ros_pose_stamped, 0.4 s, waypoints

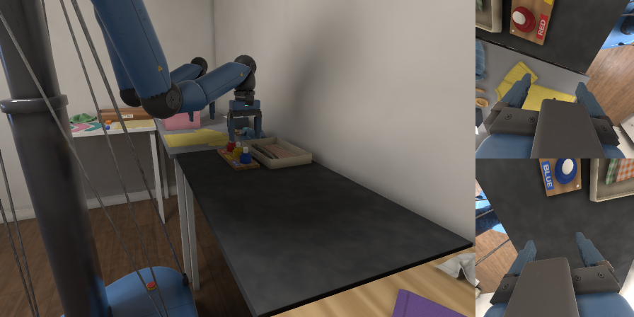R 456 -4 925, 1 0 -100, 100 0 1, 82. L 389 371 931, 0 0 -100, -98 -17 0, 92. Base. Camera 135 -847 1151, 31 89 -32, 94 -33 -1
right_pose: {position: {x: 0.4558, y: -0.0037, z: 0.9247}, orientation: {x: 0.707, y: 0.707, z: 0.003, w: 0.001}}
right_gripper: {position: 0.0820}
left_pose: {position: {x: 0.3893, y: 0.3710, z: 0.9313}, orientation: {x: -0.766, y: 0.643, z: -0.001, w: 0.000}}
left_gripper: {position: 0.0915}
base: {forward: 0.0000, left: 0.0000, turn_left: 0.000}

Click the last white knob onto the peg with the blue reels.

right_pose: {position: {x: 0.4276, y: -0.0813, z: 0.9311}, orientation: {x: 0.707, y: 0.707, z: -0.001, w: 0.002}}
right_gripper: {position: 0.0920}
left_pose: {position: {x: 0.3891, y: 0.3708, z: 0.9315}, orientation: {x: -0.766, y: 0.643, z: 0.000, w: 0.001}}
base: {forward: 0.0000, left: -0.0001, turn_left: 0.000}
